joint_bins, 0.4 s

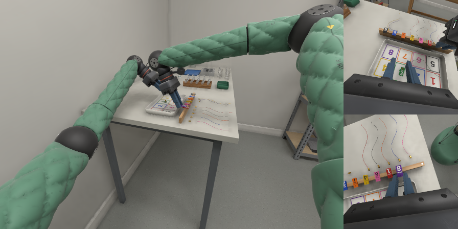R joints -52 141 52 99 116 -103 0, 733 -305 56, -31 -34 -89, -73 68 0, 15. L joints 80 -13 -37 40 89 -101 107, 910 -297 70, -41 -65 -64, -83 56 -4, 28. Torso joints 356. Camera 148 -38 343, 82 -32 -47, -37 -93 0

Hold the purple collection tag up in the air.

130 122 122 114 147 129 163 25 126 127 123 134 133 132 139 65 128
